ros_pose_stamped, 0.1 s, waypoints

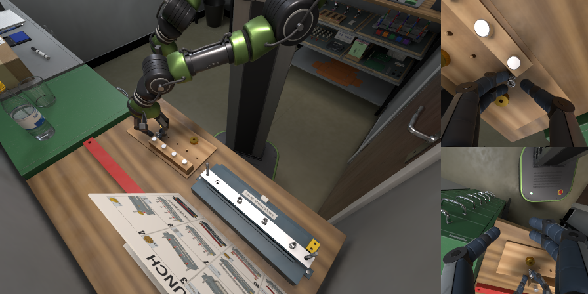R 151 -294 104, 0 0 -100, -6 100 0, 44, tips 0 -31 145, 12 30 147, -12 30 147. L 369 -251 38, -2 5 -100, 39 -92 -5, 17, tips 0 18 146, 12 -17 147, -12 -17 147. Base. Camera 733 97 604, -55 -17 -82, -33 95 2
right_pose: {position: {x: 0.1507, y: -0.2942, z: 0.1036}, orientation: {x: 0.028, y: -1.000, z: -0.001, w: 0.001}}
right_gripper: {position: 0.0441}
right_thumb: {thumb_x: 0.0000, thumb_y: -0.0309, thumb_z: 0.1451}
right_index: {index_x: 0.0115, index_y: 0.0304, index_z: 0.1465}
right_middle: {middle_x: -0.0115, middle_y: 0.0301, middle_z: 0.1468}
left_pose: {position: {x: 0.3695, y: -0.2505, z: 0.0378}, orientation: {x: -0.980, y: -0.199, z: 0.005, w: 0.027}}
left_gripper: {position: 0.0174}
left_thumb: {thumb_x: 0.0000, thumb_y: 0.0177, thumb_z: 0.1456}
left_index: {index_x: 0.0115, index_y: -0.0165, index_z: 0.1469}
left_middle: {middle_x: -0.0115, middle_y: -0.0169, middle_z: 0.1467}
base: {forward: 0.0000, left: 0.0000, turn_left: 0.000}

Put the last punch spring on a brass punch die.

right_pose: {position: {x: 0.1505, y: -0.2941, z: 0.1036}, orientation: {x: 0.028, y: -1.000, z: -0.001, w: 0.001}}
right_gripper: {position: 0.0445}
right_thumb: {thumb_x: 0.0000, thumb_y: -0.0304, thumb_z: 0.1451}
right_index: {index_x: 0.0115, index_y: 0.0301, index_z: 0.1465}
right_middle: {middle_x: -0.0115, middle_y: 0.0307, middle_z: 0.1468}
left_pose: {position: {x: 0.3694, y: -0.2506, z: 0.0371}, orientation: {x: -0.980, y: -0.195, z: 0.004, w: 0.024}}
left_thumb: {thumb_x: 0.0000, thumb_y: 0.0173, thumb_z: 0.1455}
left_index: {index_x: 0.0115, index_y: -0.0153, index_z: 0.1469}
left_middle: {middle_x: -0.0115, middle_y: -0.0164, middle_z: 0.1467}
base: {forward: 0.0000, left: -0.0005, turn_left: 0.000}
